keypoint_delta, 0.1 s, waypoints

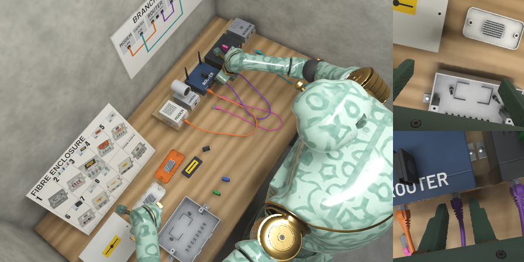R -37 1242 865, -34 91 25, 59 -1 81, 27. L -297 1145 233, -22 96 16, 59 0 81, 110. Base. Camera 1303, -10 89 44, 99 11 0

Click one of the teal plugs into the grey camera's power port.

R505486498498499499498499499 L500501499 B500500500
